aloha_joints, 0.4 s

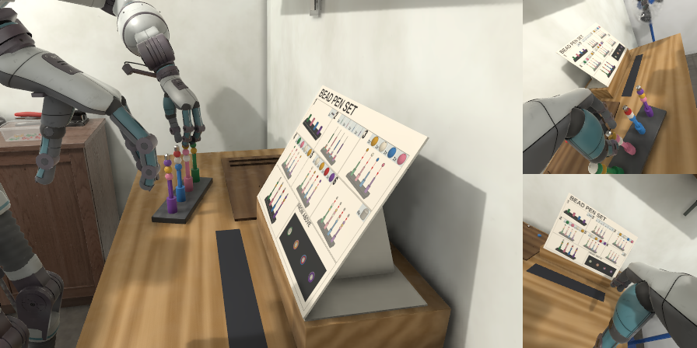R joints 67 85 -75 136 -136 60 -118, 489 -349 288, 0 0 -100, 100 0 0, 119, tips 21 -14 152, 30 130 154, 6 130 155. L joints 84 70 -107 128 44 -39 40, 488 210 175, -2 0 -100, -79 61 1, 22, tips 21 -37 153, 34 -79 154, 9 -79 154. Torso joints 566. Base. Camera 720 -845 482, -1 93 -37, 100 1 -1
[1.464, 1.214, -1.864, 2.232, 0.765, -0.683, 0.697, 0.18, 0.021, -0.037, 0.153, 0.034, -0.079, 0.154, 0.009, -0.079, 0.154, 1.163, 1.490, -1.306, 2.370, -2.366, 1.053, -2.053, 1.00, 0.021, -0.014, 0.152, 0.030, 0.130, 0.154, 0.006, 0.130, 0.155, 0.566, 0.000, 0.000, 0.000]

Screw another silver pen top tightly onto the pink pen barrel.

[1.301, 1.120, -1.718, 2.337, 0.421, -1.221, 1.486, 0.18, 0.022, -0.037, 0.153, 0.034, -0.080, 0.154, 0.009, -0.079, 0.154, 1.166, 1.491, -1.303, 2.370, -2.363, 1.053, -2.054, 1.00, 0.021, -0.014, 0.152, 0.030, 0.130, 0.154, 0.006, 0.130, 0.155, 0.565, 0.000, 0.000, 0.000]
